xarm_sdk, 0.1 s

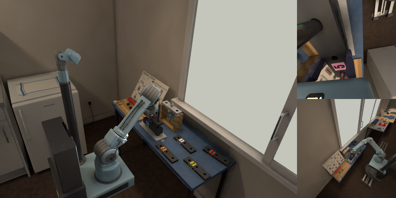R 532 257 139, 0 0 -100, -100 0 0, 55. Base. Camera -249 -862 1108, 48 72 -50, 84 -54 3
arm.set_servo_cartesian([531.7, 257.2, 138.6, 179.8, -0.1, -90.0])
arm.set_gripper_position(646)
base.move(0.0, 0.0, 0.0)

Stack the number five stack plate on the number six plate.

arm.set_servo_cartesian([529.9, 257.3, 114.2, 180.1, -0.1, -90.0])
arm.set_gripper_position(188)
base.move(0.0, -0.2, 0.0)
